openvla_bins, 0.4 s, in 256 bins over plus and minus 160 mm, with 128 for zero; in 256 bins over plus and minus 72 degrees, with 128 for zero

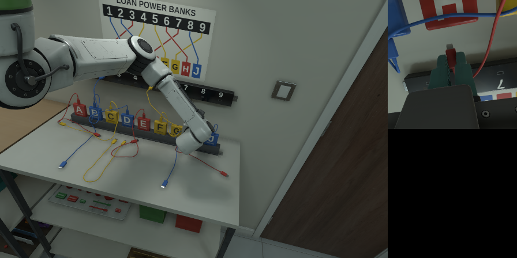R 17 -27 960, 15 -33 93, -97 -21 9, 12. Base. Camera 1549, 13 -81 -58

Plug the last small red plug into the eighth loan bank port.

127 128 129 128 128 128 0 128 128 128
